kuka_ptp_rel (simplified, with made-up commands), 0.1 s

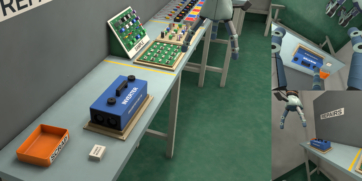R joints 45 -10 107 8 75 -137, 256 -227 262, 0 0 -100, 0 100 0, 142, tips 0 -82 147, 71 41 147, -71 41 147. Torso joints 148. Base. Camera 219 587 613, 27 -80 -54, -95 -32 0

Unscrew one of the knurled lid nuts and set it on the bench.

PTP_REL {A1 -0.09, A2 -0.13, A3 0.09, A4 -0.04, A5 -0.01, A6 0.11}
SET_base({forward 13.4, left -11.2, turn_left -0.50})
